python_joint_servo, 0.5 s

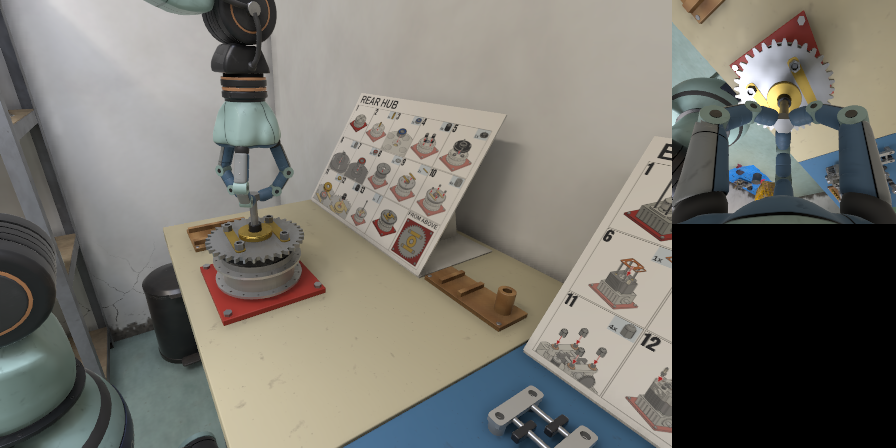R joints -3 -20 122 -1 68 66, 276 11 143, -2 0 -100, 45 -89 0, 14, tips 0 -15 131, 13 7 131, -13 6 131. Torso joints 126. Base. Camera 108 -483 345, 49 76 -42, 84 -54 1
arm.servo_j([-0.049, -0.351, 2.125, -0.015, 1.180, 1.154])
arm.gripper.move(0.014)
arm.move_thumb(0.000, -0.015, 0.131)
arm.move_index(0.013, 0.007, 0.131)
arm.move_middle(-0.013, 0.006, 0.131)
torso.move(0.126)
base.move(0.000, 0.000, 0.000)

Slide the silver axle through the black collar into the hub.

arm.servo_j([-0.049, -0.339, 2.154, -0.016, 1.138, 1.156])
arm.gripper.move(0.000)
arm.move_thumb(0.000, -0.009, 0.128)
arm.move_index(0.005, 0.001, 0.125)
arm.move_middle(-0.004, 0.001, 0.125)
